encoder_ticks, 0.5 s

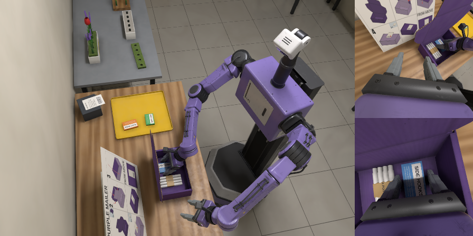R joints 55 6 109 70 -10 98 46, 622 -3 801, 54 -14 -83, -26 -97 0, 69. L joints 135 24 -4 75 60 -61 95, 659 305 1019, 43 -60 -67, -81 -58 0, 54. Torso joints 728. Base. Camera 920 613 2274, -28 -49 -83, -90 43 5
2679,2111,3290,2850,1933,3165,2569,69,3588,2315,2001,2901,2726,1354,3129,54,728,0,0,2048

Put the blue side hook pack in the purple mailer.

2730,2134,3283,2915,1948,3248,2539,69,3589,2316,2000,2903,2725,1355,3128,54,728,0,0,2048
